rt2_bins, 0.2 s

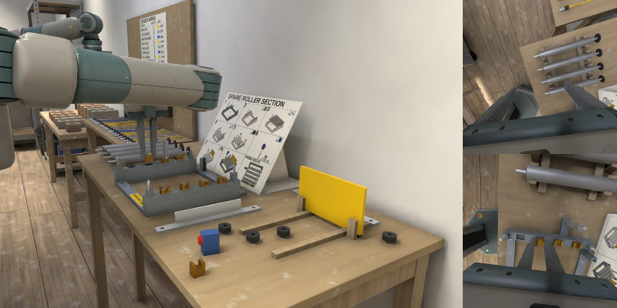R 546 127 90, 0 0 -100, 98 -19 0, 23. L 514 436 249, 0 0 -100, 95 -31 0, 128. Base. Camera -27 -907 375, 65 72 -24, 74 -67 1

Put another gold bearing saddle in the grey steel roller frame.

0 127 128 125 128 128 130 233 128 128 128 128 128 128 0 128 128 128
